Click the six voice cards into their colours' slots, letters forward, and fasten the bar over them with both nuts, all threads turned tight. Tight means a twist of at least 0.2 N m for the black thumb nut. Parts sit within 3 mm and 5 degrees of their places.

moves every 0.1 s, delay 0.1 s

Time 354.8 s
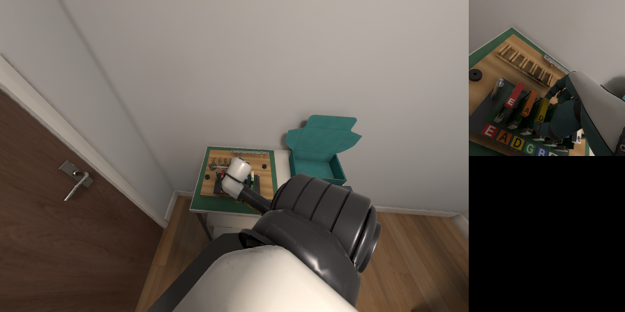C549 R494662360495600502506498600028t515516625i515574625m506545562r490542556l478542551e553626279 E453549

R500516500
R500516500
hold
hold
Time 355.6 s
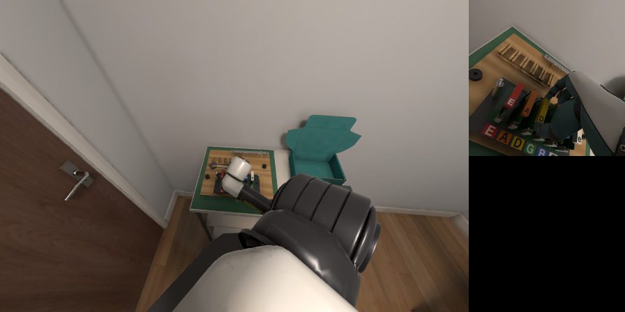C549 R495662360495600501506500600030t514515624i515575625m506545562r490542556l478542551e554626280 E453549

R499496498t500494500i500509500m500499503r500499502l500499501
R499493499t500494500m500499507r500497503l501497503
R499483500t501498500i500504500m500498507r500499506l500499503
R501474503t501501500m500500506r500499504l501499505
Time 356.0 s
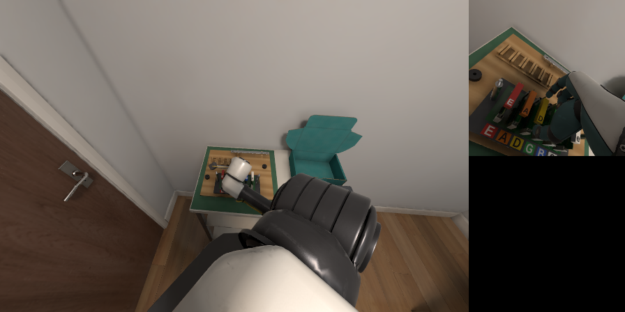C549 R495660360495600501506499600040t514509624i515583625m506544568r490540559l478540553e555625280 E453549

R504474513500500499500m500500505
R508480523499500498500r500500502l501499504
R512488531499499497500r500500502l500500502
R514495535500500496500r500500502l500500502
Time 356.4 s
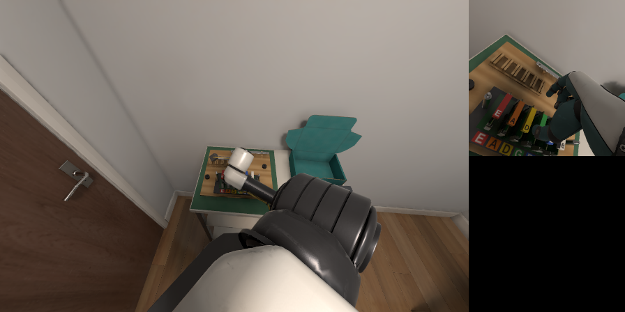C549 R498651367497600501506499600038t515510624i515583625m506543573r490540563l479539558e562617295 E453549

R516498538500500496500r500500502
R516498541500500495500m500500501r500500502
R518498544500500494500
R519499547500500494500
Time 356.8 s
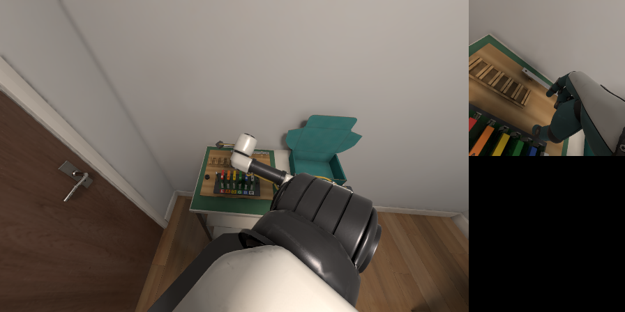C549 R505651383503600500506499600038t515510624i515583625m506543574r490540566l479539560e563609307 E453549

R519499546500500494500
R518501543500500494500
R515508537500500495500
R513516531500500496500
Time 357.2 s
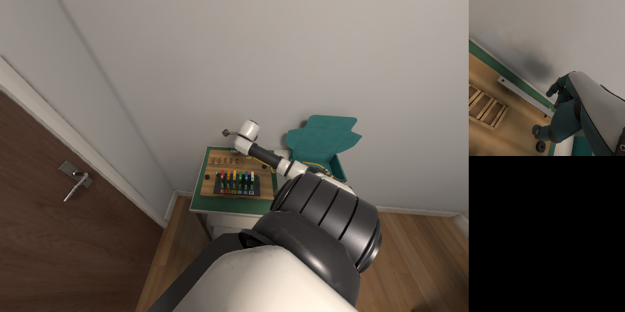C549 R513652402512599499506500600038t515510624i515583625m506543574r490540566l479539560e556608315 E453549

R509525523500500496500
R506532515
R502532506501499498500
R500526500501499498500
